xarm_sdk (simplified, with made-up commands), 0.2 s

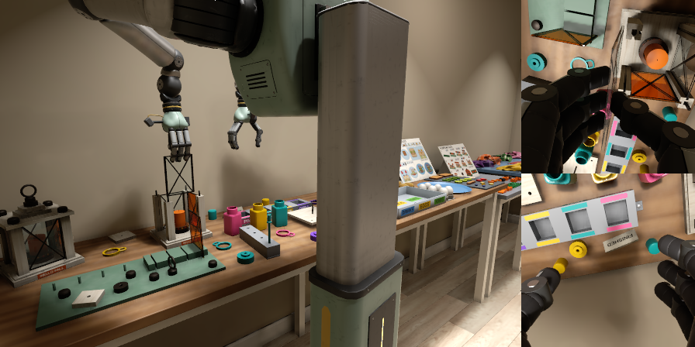R 504 -197 328, 0 0 -100, 27 96 0, 84, tips 0 -51 145, 23 49 147, 0 51 147, -23 49 147. L 490 107 309, -13 1 -99, 99 -5 -13, 0, tips 0 9 144, 23 -5 146, 0 -5 147, -23 -6 146. Base. Camera -416 543 426, 74 -65 -18, -66 -75 -2
right.set_servo_cartesian([504.5, -196.6, 328.2, 179.9, -0.2, 164.1])
right.set_gripper_position(568)
right.move_thumb(0.0, -51.3, 145.0)
right.move_index(23.0, 49.2, 147.1)
right.move_middle(0.0, 50.7, 147.2)
right.move_ring(-23.0, 49.4, 146.9)
left.set_servo_cartesian([490.4, 107.3, 308.8, -172.6, -0.1, 86.9])
left.set_gripper_position(0)
left.move_thumb(0.0, 8.6, 143.9)
left.move_index(23.0, -5.2, 146.0)
left.move_middle(0.0, -5.4, 146.8)
left.move_ring(-23.0, -6.1, 145.7)
base.move(0.0, 0.0, 0.0)

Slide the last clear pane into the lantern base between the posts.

right.set_gripper_position(569)
right.move_thumb(0.0, -51.7, 145.0)
right.move_index(23.0, 49.0, 147.1)
right.move_ring(-23.0, 49.2, 146.8)
left.set_servo_cartesian([494.9, 101.8, 304.0, -172.6, -0.2, 86.9])
left.move_thumb(0.0, -19.2, 125.5)
left.move_index(23.0, 10.8, 138.0)
left.move_middle(0.0, 12.9, 137.3)
left.move_ring(-23.0, 8.1, 138.6)
base.move(0.3, 0.2, 0.0)
